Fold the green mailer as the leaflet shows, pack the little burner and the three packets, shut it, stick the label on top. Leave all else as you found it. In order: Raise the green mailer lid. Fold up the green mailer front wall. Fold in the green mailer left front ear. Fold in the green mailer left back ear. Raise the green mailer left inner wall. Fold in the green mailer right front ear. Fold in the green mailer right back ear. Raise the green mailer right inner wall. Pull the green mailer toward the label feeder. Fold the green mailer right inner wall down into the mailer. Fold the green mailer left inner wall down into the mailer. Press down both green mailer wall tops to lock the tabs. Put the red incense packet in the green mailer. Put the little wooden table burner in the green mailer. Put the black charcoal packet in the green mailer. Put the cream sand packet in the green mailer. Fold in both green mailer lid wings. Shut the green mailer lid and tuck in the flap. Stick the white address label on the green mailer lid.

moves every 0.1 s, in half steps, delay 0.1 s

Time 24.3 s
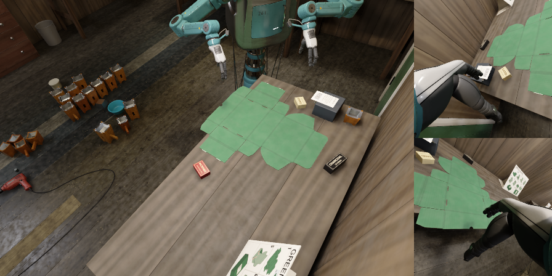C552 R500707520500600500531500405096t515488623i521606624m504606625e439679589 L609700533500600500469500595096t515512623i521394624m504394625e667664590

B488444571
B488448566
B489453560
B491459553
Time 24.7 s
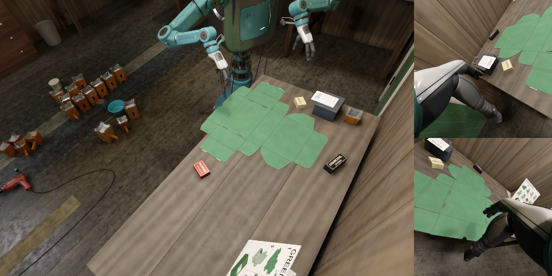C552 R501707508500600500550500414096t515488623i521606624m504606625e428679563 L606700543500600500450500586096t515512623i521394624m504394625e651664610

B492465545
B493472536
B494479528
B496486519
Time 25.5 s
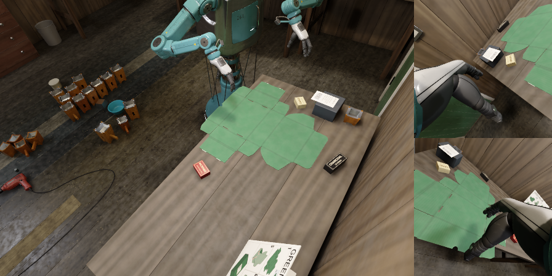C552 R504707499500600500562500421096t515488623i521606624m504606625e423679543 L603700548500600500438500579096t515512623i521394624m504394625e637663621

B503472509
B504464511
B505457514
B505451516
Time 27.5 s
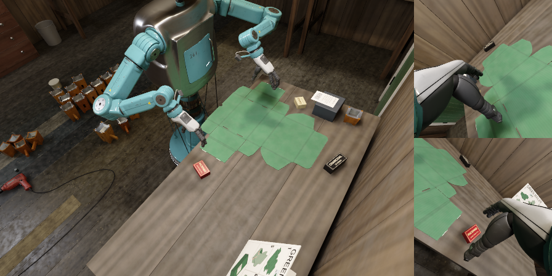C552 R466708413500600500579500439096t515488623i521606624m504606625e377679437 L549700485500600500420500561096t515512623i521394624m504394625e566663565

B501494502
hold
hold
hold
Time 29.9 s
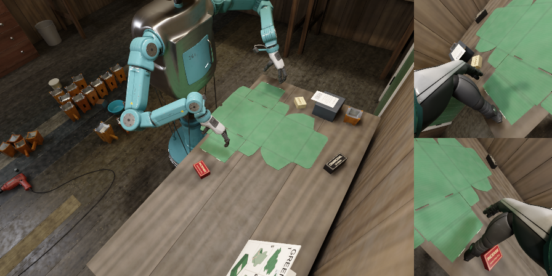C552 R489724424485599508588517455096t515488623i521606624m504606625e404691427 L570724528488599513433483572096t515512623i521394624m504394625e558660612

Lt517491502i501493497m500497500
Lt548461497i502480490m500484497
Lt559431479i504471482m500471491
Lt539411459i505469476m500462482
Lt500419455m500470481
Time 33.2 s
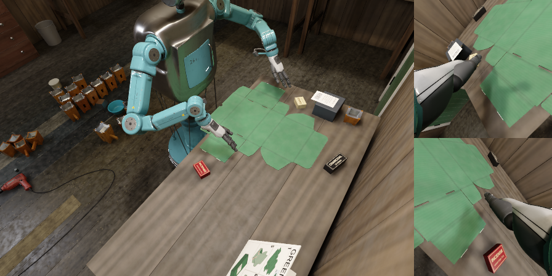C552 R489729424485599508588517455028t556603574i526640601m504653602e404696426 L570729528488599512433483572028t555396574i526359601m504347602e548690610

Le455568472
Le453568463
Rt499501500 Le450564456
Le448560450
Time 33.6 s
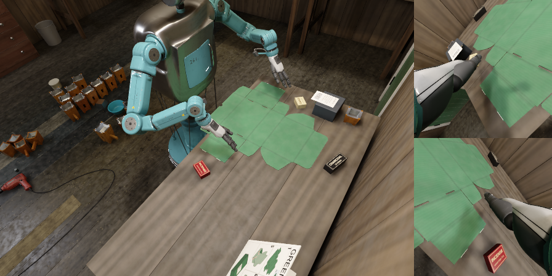C552 R489729424485599508588517455028t556604574i526640601m504653602e404696426 L570729528488599512433483572028t555396574i526359601m504347602e538704603

Le447556443
Le446550437
Le447544433
Le448536429
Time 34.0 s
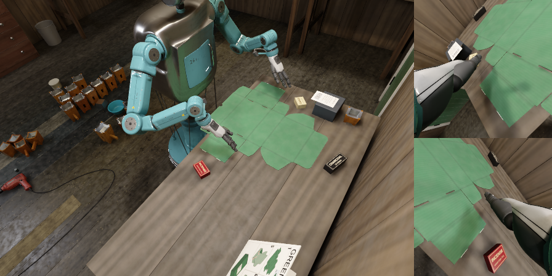C552 R489729424485598508588517455027t555604574i526640601m504653602e404696426 L570729528488599512433483572028t556396574i526359601m504347602e529713594

Le449530425
Le458518438
L500500500
hold
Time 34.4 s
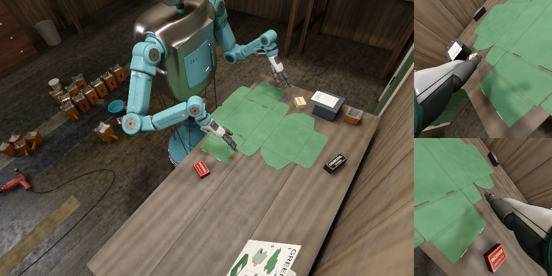C552 R489729424485599508588517455027t555604574i526640601m504653602e404696426 L570729528488599512433483572028t556396574i526359601m504347602e518719578

hold
hold
hold
Re505518513
Re514540532
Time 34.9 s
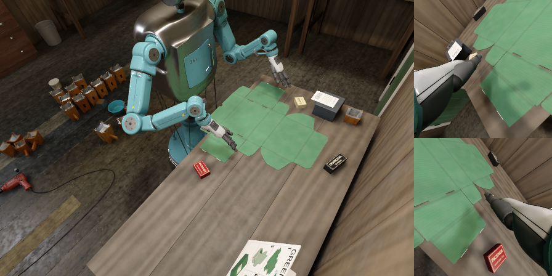C552 R489729424485599508588517455027t555604574i526640601m504653602e405697427 L570729528488599513433483572028t556396574i526359600m504347602e518719578

Re521552546
Re527554553
Re531550556
Re535546557
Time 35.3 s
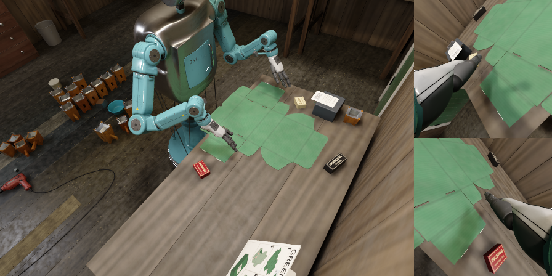C552 R489729424485599508588517455027t555604574i526640601m504653602e410708438 L570729528488599512433483572028t556396574i526359600m504347602e518720578

Re537540555
Re527526537
R500500500
hold
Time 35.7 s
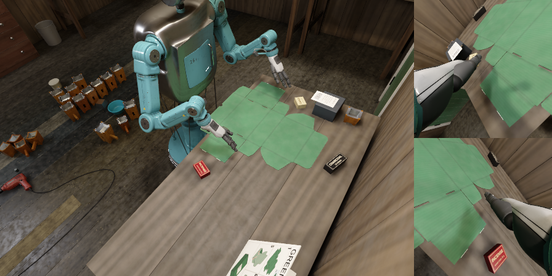C552 R489729424485599508588517455027t555604574i526640601m504653602e415714446 L570729528488599513433483572028t556396574i526359600m504347602e518720578

hold
hold
R495532503 L495532503e490502528
R492566507 L488566508500502500500e474506545
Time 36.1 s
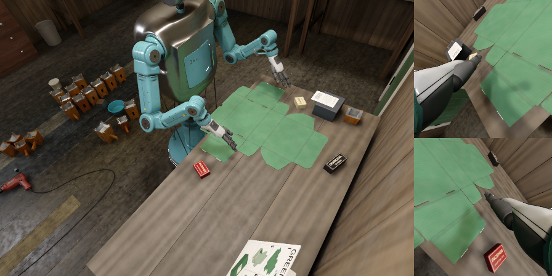C552 R488732424485599508588517455027t555604574i526640601m504653602e414714447 L570732528488599513433483572028t556396574i526359600m504347602e517720581

R490580510 L485580511e460510542
R488576508 L486576509
R490562506 L490560506500500500500
R490542506 L490542506
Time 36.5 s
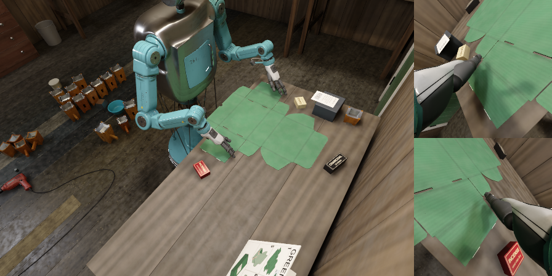C552 R486746426484598508588518455027t555604574i526640601m504653602e408716452 L567746530488598513433483572028t556396574i526359600m504347602e511721587

R482520515 L478520518
R468508526 L461510530i501498497m501501502
R460506532i501502497m501498502 L451506538i501499498m501501502
R460504532m501498503 L451504538i501499498
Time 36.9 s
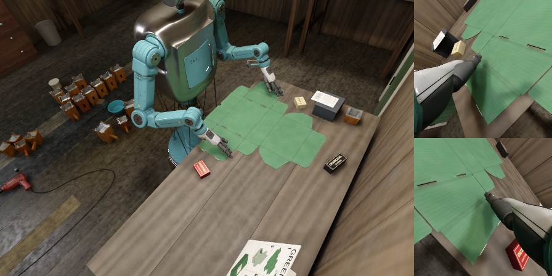C552 R481749430486599507588515455030t555604574i526642599m504655599e400716458 L561749535490599512433485573031t556396574i526357598m504344599e501722594

R463502527i501502497m501497504 L453502537i501499498m501504504
R468500524 L458502534i501499497
R478500518i501502496 L468500526i501499497m500504505
R485498511i501502496 L478498518i501499496
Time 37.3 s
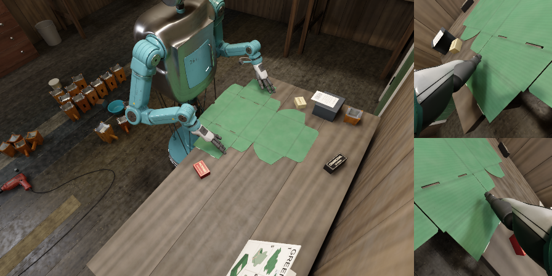C552 R475749435486599507588516455030t555604574i526643598m504655600e393715462 L552749541490599512433484573030t556396574i527357598m505345600e493720601

Ri501502495
Ri501501498m501497504 Li500499497m500504505
Ri500501498m500496504 Li500499500
Ri500500501 Li499502503
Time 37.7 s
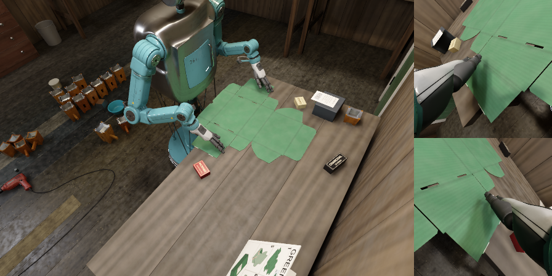C552 R474749435485599507588516455030t555604574i527644596m505655601e392715462 L551749542489599512433484573031t556396574i527356595m504345601e492720602

R498500498502498502500m500496504 L496498501502502502500i500501502m500503504
R501486486498488498500 L485472495498512500500
R504474472497478493500 L474448490495522497500m501503503
R508470463496472489500i500500499m500499501 L462456488495530497500m500499498
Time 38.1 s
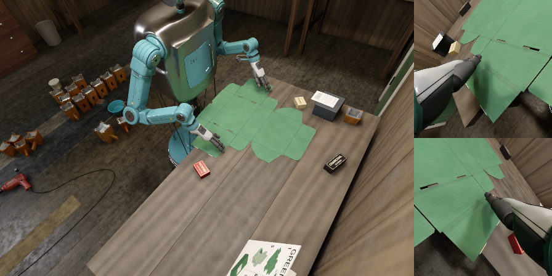C552 R474746432487599505592514463028t555604574i527644597m505651604e391713458 L548743541491599511439486578029t556396574i527357597m504348605e493720603

R513476460497472487500m500502498 L456480486494534499500m500498498
R519490459499472487500i499500500 L454496488494536499500e489492520
R526502457499470487500m500502498 L452500487494536499500m500497496e487490522
R531508454499472487500i500500501 L452502487494536501500m500497496e491488523
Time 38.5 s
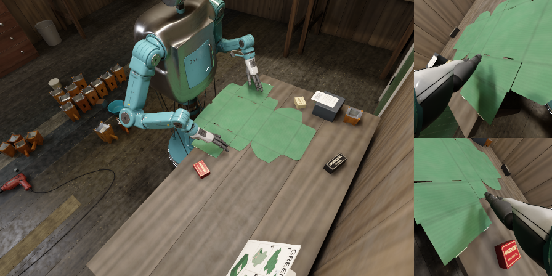C552 R478744423495600502598505483029t555604574i526644596m505653603e391709449 L538741538496600509461490592029t556396574i527357597m504347603e492718608

R535510452501472488500 L453502490494536501500m500499498
R535514452501472488500 L453502490494536499500m500501500
R535514452501472486500i500501498e537496469 L452502487494534499500m500501501
R535514454501472486500e543498473 L454502488494534499500
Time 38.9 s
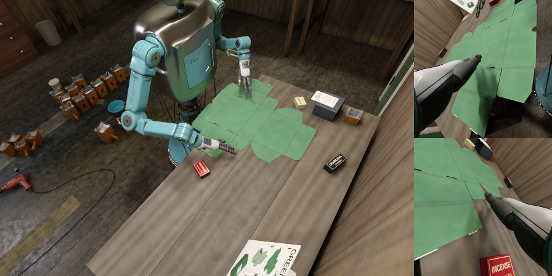C552 R486746413504600502600496504029t555604574i527644597m505653602e398707441 L528741536498600505487494599030t556396574i527357597m504347602e491715613

R535514454499470487500e548496470 L454504488494536501500
R535514452499470487500i500501498 L452506487494536501500
R537516453501472488500i500501498 L450506485494534499500
R545520455501472488500i500502497 L440514477496534499500
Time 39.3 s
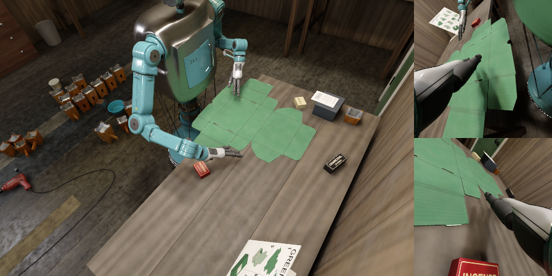C552 R494749403513599505596486525028t555604574i526642599m505653602e410706435 L518742532500600501513499599030t556396574i527357597m504346602e492714616

R554526459500472490500i500502497 L434526467498534502500
R561530464500474492500 L440544466500530502500e490512479
R562530471501476494500 L449558470500522500500
R549524480501482494500 L469556483500512500500
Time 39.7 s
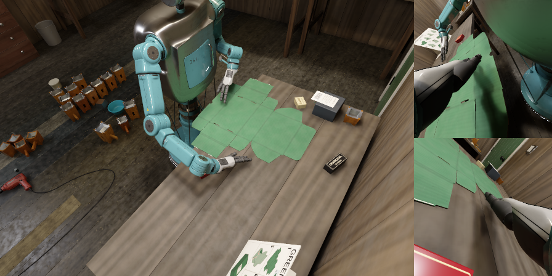C552 R507755396519598509588479543028t555604574i526641600m505653602e432700429 L505751526500600501534499594030t556396574i527357597m504346602e491716612

R532516486501490496500 L489544494
R516510493500496500500 L500528502
L502512502500500500500m500503504
Lm499503504
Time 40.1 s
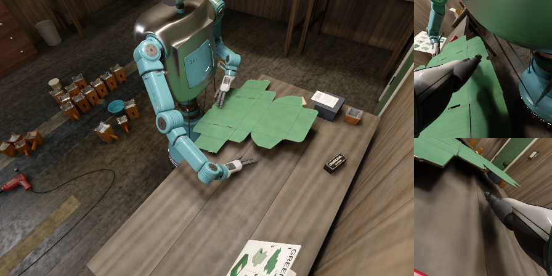C552 R512757394520597511585477547028t555604574i526641600m505653602e442696427 L503757525500600500536500593031t556396574i527357597m505345599e490716612

Lm499504504
Lm499503504
L502508500m499503504
L502516500m499504505
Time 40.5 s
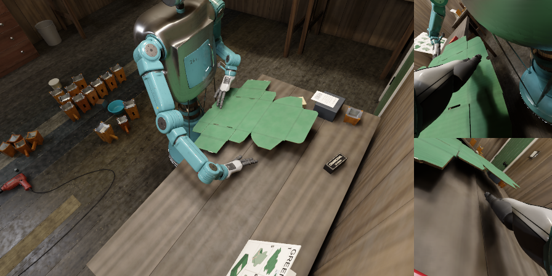C552 R512757394520597511585478547028t555604574i526641600m505653602e442696427 L504757525500600499536501593031t556396574i527357597m505345600e490715613

Lm499505505
Lm499505505
Lm498502501
Lm498502501
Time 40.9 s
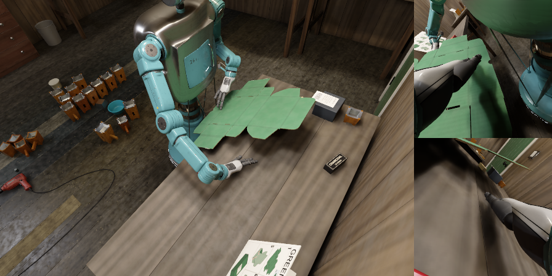C552 R512757394519597511585478547028t555604574i526641600m505653602e442696427 L504759525500600499536501593029t556396574i527357597m505348603e490715613

R502502502
R518500522500498498500 Lm498501502
R538500549 Lm497501501
R550500562500498498500 Lm497501502
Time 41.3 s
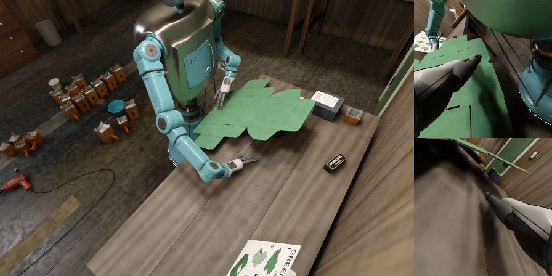C552 R514757397520597511585477548028t555604574i526641600m505653602e441697428 L504759525500600499536500593029t556396574i527357597m505348603e490715613

R552500563501496496500 L500502500
R555500555498494491500
R560500552497490487500
R565498547495488485500 Lm497501501
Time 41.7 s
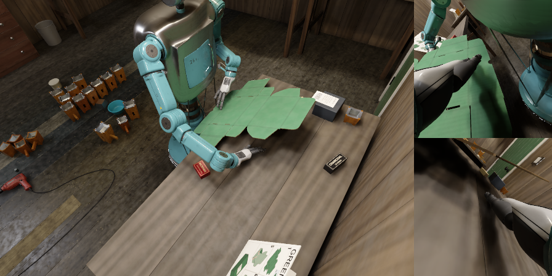C552 R526757410524597511582474551028t555604574i526641600m505653602e443702434 L504759525500600499536500593029t556396574i527357597m505348603e490715613

R566498545496488483500
R564500543496488483500
R562500542496490483500 L502498500m497500500
R541500527496494489500 L505476495498496502500
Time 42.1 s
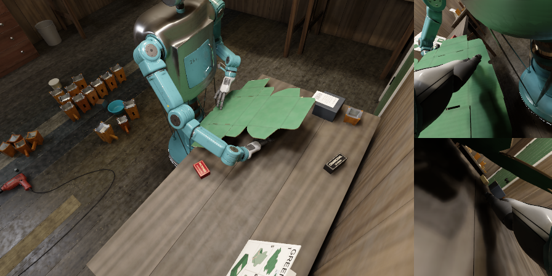C552 R542757421536593510572465560028t555604574i526641600m505653602e455700439 L503759525500600500536500593029t556396574i527357597m504348603e490715613

R514498511499496496500 L512450490491494502500
R500496500 L526448477489492504500e510508484
R500494500 L541464464489490504500m501500499e517516467
R500496500 L551478456489490504500m502499499e524518458
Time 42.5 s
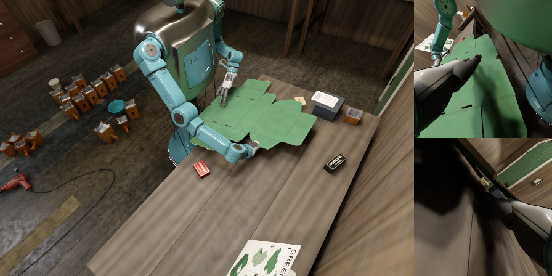C552 R544756423538592511571464561028t555604574i526641600m505653602e457700440 L509749520498600492531508595029t556396574i527357597m502348603e492717609

L553482454489490504500
R498498502502498500500 L553482454489490504500
R498496502 L553486454491488502500m501500500
L549500455489486502500
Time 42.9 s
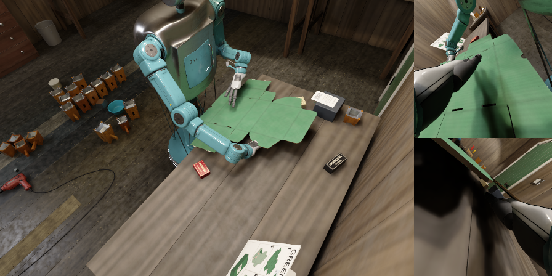C552 R543755423537592512570464561028t555604574i526641600m505653602e456700440 L520746510496599485523516596030t556396574i527357597m504346602e499720601

R500496500 L544518458487486503500
R500496502 L532540468487488501500e488506481
R500496502502498500500 L519558478490490500500e478504489
L506570489492494500500e480502500
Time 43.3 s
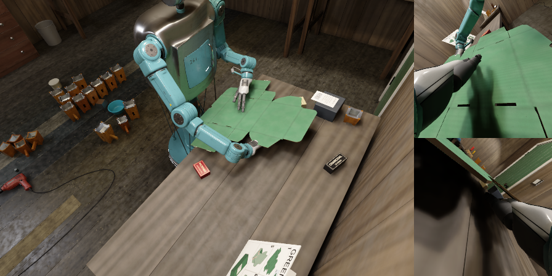C552 R543755423537592512570464562028t555604574i526641600m505653602e456700440 L527751503496597477515523596030t556396574i527357597m505346602e499721596

R500496500 L503570497494498501500e487500503
L500550502m499503504
L497526503m499504505
L497514503m499505506
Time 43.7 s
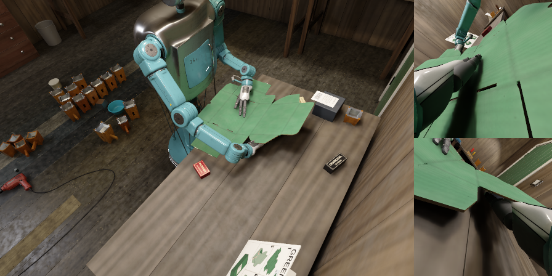C552 R543755423537592513569463562028t555604574i526641600m505653602e456700439 L528762502496596471513530595033t556396574i527354593m505342596e496721597

Li500503504m499505507
R500494502502498502500 Li500504505m499506508
R489472520507490504500 Lm499507508
R477448540515478505500 Li500505506m499507509
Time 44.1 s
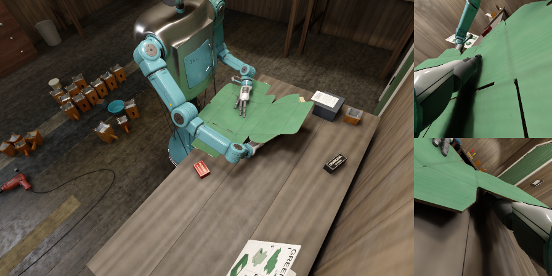C552 R542752425536592516568462563028t555604574i526641600m505653602e456700439 L528762501496595470513530594033t556396574i527353593m504342597e496721597

R460438551517474508500 Li500506507m499508509
R450442550514476509500 Li500506507m500509510
R440452550508482508500 Li500506507
R431462552503488507500t503499499 Li500506508m500511511
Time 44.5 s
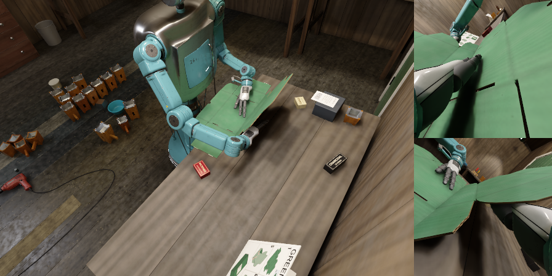C552 R532740436527591530559460570028t553605575i526641600m505653602e448704439 L528761501496595469513531594032t556396574i527355594m504343598e496721597

R423478553497494505500 Li500507508
R421494552t505499499
R423512551497500503500t503499499 Li500505506
R426526547497498503500t504499499 Li500506507
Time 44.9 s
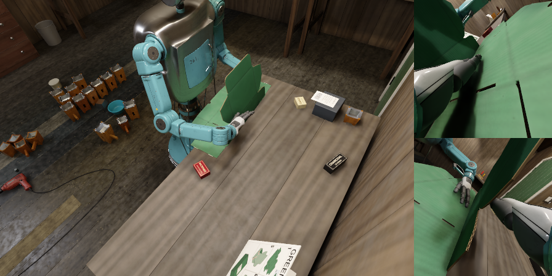C552 R517738446524593529559463572028t553605574i526641600m505653602e434710441 L528761501496595469513531594031t556396574i527356596m504345599e496721597

R438532540495498503500t505498499
R457530529t506498500 Li500508508m499509511
R502502498500500498500 Lm500510511
R550472468503498497500t506498501 Li500507507m500511512
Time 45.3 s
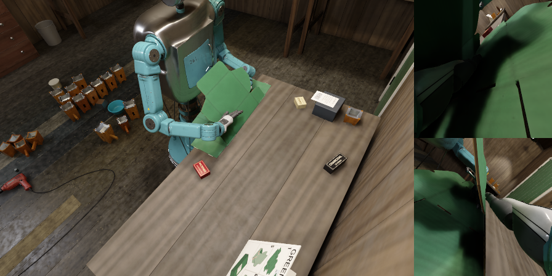C552 R507743452522594527560465572028t555604574i526641600m505653602e420714446 L528761501496595469513531594031t556396574i527356596m504345600e496721597

R579464450505498497500 Lm500513513
R586476443505500497500t501499501
R588496444505502495500t501499501
R586514443503506495500t499500500 Lm499513513
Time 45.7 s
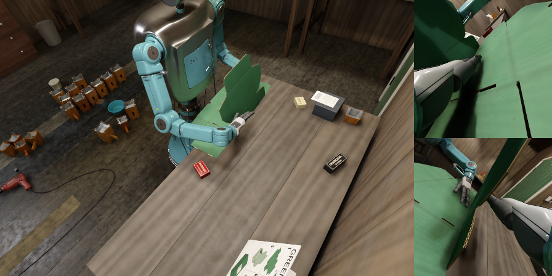C552 R522738442524592530559461571029t558603574i526641600m505653602e434710441 L528761501496595469513532594030t556396574i527356597m504346601e496721597

R578534443497512493500
R565546445493518492500t497501500 Li500507507
R524536454492528498500t498501500 Lm500514513
R481518463493536503500
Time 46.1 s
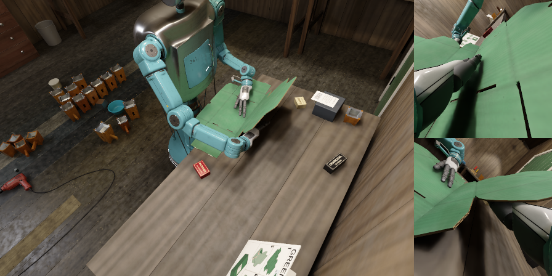C552 R537745430531592526566460564029t556603574i526641600m505653602e451702438 L528761501496595468513532594030t556396574i527357597m505346601e496721597

R450506468497538505500 Li500506506m499514514
R439498472500538508500
R426492475501538506500
R413490477501538504500
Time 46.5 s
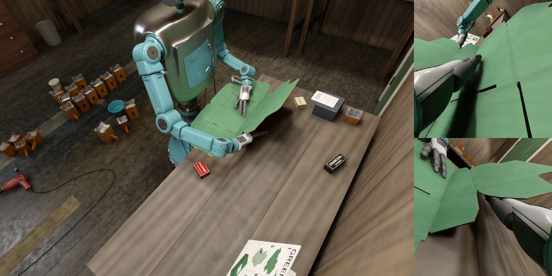C552 R527745424532593517581464546028t556604575i526641600m505653602e437709440 L528761501496595468513532594030t556396574i527357597m504346601e496721597

R403488477501536504500 Li500506506
R401486476499536504500
R401486476500536502500
R405488477500534502500
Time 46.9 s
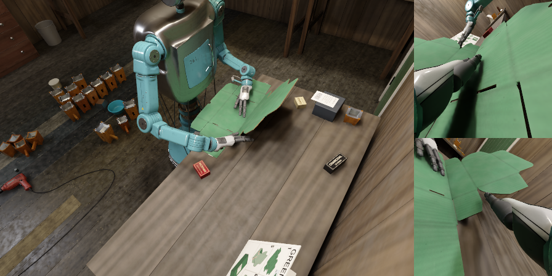C552 R506743418532594508592467522028t555604575i526641600m505653602e413713444 L528761501496595468513532594030t556396574i527357597m504346602e496721597

R438492484500522502500 Lm500514513
R477498495
R498500498500500502500
hold
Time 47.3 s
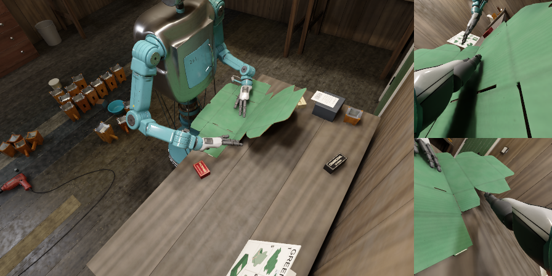C552 R495741416532595503594467509028t555604575i526641600m505653602e399712449 L528761501496595468513532594029t556396574i527357597m505346602e496721597

R500498502 L498512510
R477480520500496510500 L497480514
R453456539498492520500 L494444519510500500500i500505506
R438444550497490524500 L478436534504504501500i500500501m500510509
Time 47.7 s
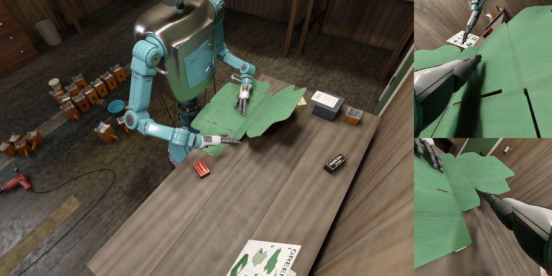C552 R491738418527596503595472512028t555604575i526641600m505653602e397711448 L528757502496595471513530595023t556396574i527362602m504354609e496721598

R441444555497488524500 L464450553498510502500i500495496m500497497e486482552
R473456566498482518500 L452478569493516503500i500495494m500489490e480472573
R511472580500474508500 L446498576491522502500m500489489e480462584
R536486586502470502500 L444508580491522502500i500498497m500492492e480454584
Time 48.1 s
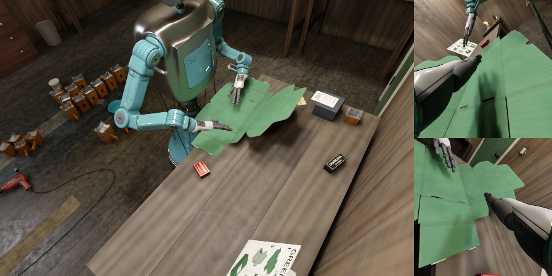C552 R482728431513599503596486523028t555604575i526641600m505653602e389705444 L519749514493594468520533592026t556396574i527358599m504352607e493717608

R549492586502470498500 L444510580489522504500i500498497e480450580
R552494587502470498500 L444514580489522506500e478448573
R554494588503470497500 L444516578489520506500
R555494586501470496500e574526506 L444522578487512505500
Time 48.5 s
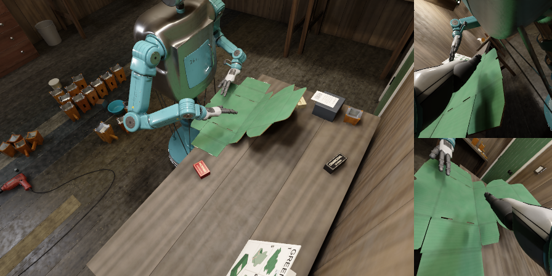C552 R492726450512599506589486544028t555604575i526641600m505653602e399708442 L507751531485591462534541585028t555396574i526359600m504347602e488707625

R555494586501470496500 L444530576482506506500
R554494588503470497500 L442534575480502508500
R551494583503472497500 L446534570479500510500
R534496552502482498500 L465522546
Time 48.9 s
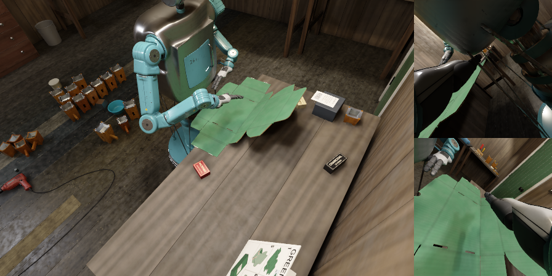C552 R504725469513599510577484562028t555604575i526641600m505653602e415713443 L494757547478584451535554577028t555396574i526359600m504347602e479696635

R512498519 L486508515496500501500
hold
hold
L502500500
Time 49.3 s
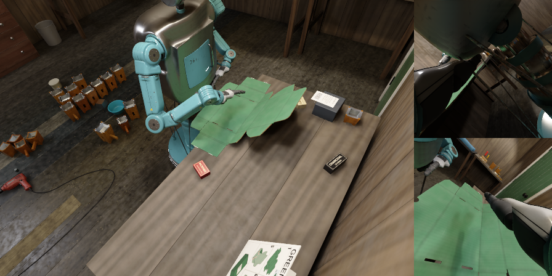C552 R506724474513599512573483566028t555604575i526641600m505653602e422714444 L491759550477582447533557575028t555396574i526359600m504347602e474694635

Rt509494503i500499501m500498501
Rt522470518i498488511m500490509 L500500500
Rt516440537i496476519m499473519
Rt485416545i496475517m499467517
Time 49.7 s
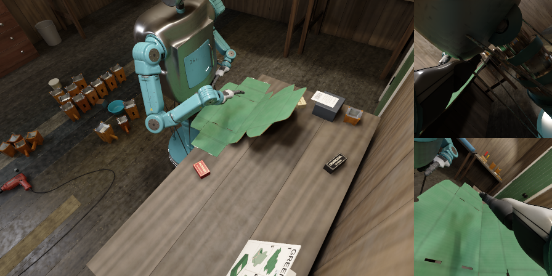C552 R506724474513599512573483566036t570589584i525633608m505647608e422714444 L491759550477582448534557575028t555396574i526359600m504347602e475694635

Rt447412534i497478512m500467513
Rt448438515m500478506
Rt465466501m500488503
Rt487485497
